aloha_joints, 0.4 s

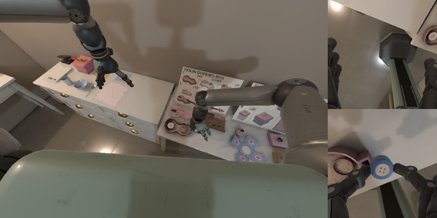R joints 76 33 -114 106 -72 -18 -74, 391 -200 78, -7 -15 -99, -53 -84 16, 32, tips 0 -26 144, 23 88 140, 0 23 146, -23 87 141. L joints 130 44 -126 113 -74 23 -117, 495 264 393, 0 0 -100, 0 -100 0, 126, tips 0 76 145, 23 -74 147, 0 -74 147, -23 -74 147. Torso joints 867. Base. Camera 124 5 797, 51 3 -86, 6 -100 0
[2.273, 0.773, -2.200, 1.964, -1.289, 0.403, -2.050, 1.00, 0.000, 0.076, 0.145, 0.023, -0.074, 0.147, 0.000, -0.074, 0.147, -0.023, -0.074, 0.147, 1.329, 0.578, -1.991, 1.854, -1.255, -0.320, -1.292, 0.25, 0.000, -0.026, 0.144, 0.023, 0.088, 0.140, 0.000, 0.023, 0.146, -0.023, 0.087, 0.141, 0.867, 0.000, 0.000, 0.000]

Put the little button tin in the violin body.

[2.273, 0.774, -2.200, 1.965, -1.288, 0.403, -2.048, 1.00, 0.000, 0.076, 0.145, 0.023, -0.074, 0.147, 0.000, -0.074, 0.147, -0.023, -0.074, 0.147, 1.381, 0.297, -2.058, 1.703, -1.255, -0.233, -1.438, 0.14, 0.000, -0.023, 0.144, 0.023, 0.088, 0.140, 0.000, 0.018, 0.145, -0.023, 0.087, 0.141, 0.867, 0.000, 0.000, 0.000]
